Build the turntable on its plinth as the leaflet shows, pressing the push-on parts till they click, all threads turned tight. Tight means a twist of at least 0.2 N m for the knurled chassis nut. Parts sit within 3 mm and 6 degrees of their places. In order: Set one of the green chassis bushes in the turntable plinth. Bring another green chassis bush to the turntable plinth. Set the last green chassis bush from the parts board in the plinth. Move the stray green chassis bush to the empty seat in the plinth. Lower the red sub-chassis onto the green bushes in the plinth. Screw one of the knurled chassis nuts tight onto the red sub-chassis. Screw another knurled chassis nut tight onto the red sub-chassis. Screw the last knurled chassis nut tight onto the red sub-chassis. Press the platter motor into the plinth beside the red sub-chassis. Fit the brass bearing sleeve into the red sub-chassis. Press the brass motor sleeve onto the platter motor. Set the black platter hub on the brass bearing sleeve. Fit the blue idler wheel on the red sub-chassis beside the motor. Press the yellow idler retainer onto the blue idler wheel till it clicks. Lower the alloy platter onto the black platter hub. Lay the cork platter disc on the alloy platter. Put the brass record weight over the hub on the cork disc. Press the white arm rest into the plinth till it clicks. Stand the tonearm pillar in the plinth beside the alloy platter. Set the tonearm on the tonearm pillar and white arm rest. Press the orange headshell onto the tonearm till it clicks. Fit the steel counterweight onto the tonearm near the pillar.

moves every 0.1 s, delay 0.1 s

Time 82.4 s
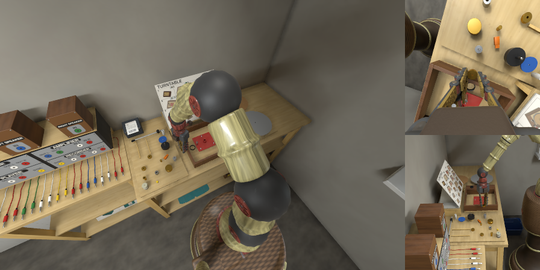C553 R474696373499600500417499555025e511550311

R549493518500485499500
R548493518500485499500
R548493519501485499500
R549493519501485499500
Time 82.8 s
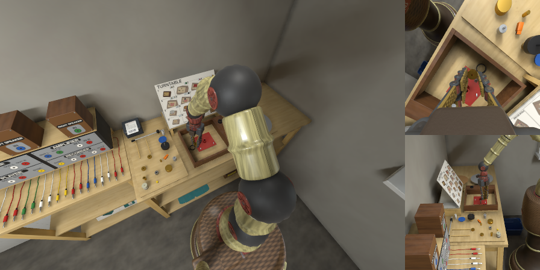C553 R494693381499600500406499535025e521549313

R549495518500483499500
R548499518500482499500
R541507517500486499500
R533513514501492499500
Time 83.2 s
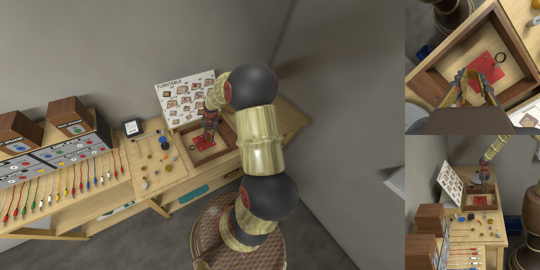C553 R514693389499600499401499512025e528550318

R519515507
R507513502
R501509499
R500505499500500500500
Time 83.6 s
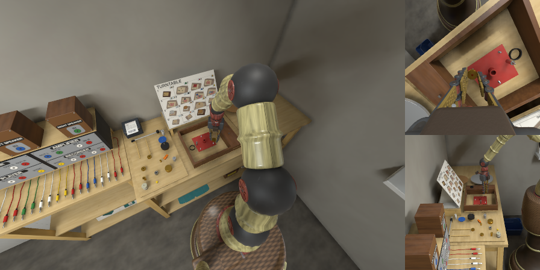C553 R519700391500600500400500510025e530553322

R500501499
R500500499
hold
hold
